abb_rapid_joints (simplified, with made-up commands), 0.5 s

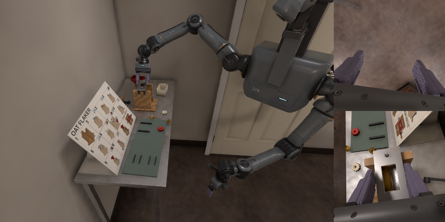R joints 18 121 -54 85 -13 57 -110, 369 -677 1030, 51 39 -77, 62 -79 0, 55. L joints 14 -9 -25 76 -24 -90 122, 460 -9 655, 2 -4 -100, -95 30 -3, 94. Torso joints 353. Base. Camera 1025 130 1623, -58 -52 -63, -67 74 0
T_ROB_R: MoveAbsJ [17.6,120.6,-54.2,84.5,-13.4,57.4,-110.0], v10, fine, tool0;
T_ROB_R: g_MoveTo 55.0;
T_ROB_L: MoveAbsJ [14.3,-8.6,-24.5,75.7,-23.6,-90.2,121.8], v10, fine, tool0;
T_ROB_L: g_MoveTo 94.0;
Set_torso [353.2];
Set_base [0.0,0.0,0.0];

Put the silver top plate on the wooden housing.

T_ROB_R: MoveAbsJ [17.3,120.6,-54.0,84.2,-13.4,57.8,-110.1], v10, fine, tool0;
T_ROB_R: g_MoveTo 68.0;
